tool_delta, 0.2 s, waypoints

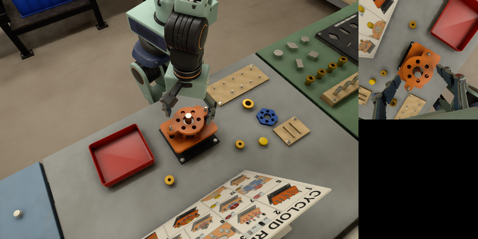R 4 554 362, 0 100 -1, -97 1 24, 108. Base. Camera 682, -3 85 53, 100 4 0

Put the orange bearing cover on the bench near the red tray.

R500499511500500499499 B500500500
